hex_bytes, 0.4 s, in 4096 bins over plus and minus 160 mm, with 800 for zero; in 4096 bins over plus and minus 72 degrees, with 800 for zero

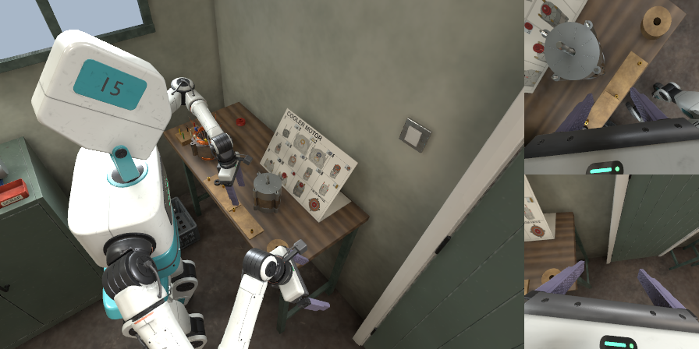R 145 870 390, 58 79 19, 32 0 -95, 128. L -93 991 815, 17 99 -3, -19 0 -98, 88. Camera 1891, 0 73 68, 100 0 0

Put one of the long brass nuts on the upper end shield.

8008008008008008000006AD879AAE80370B80BA01
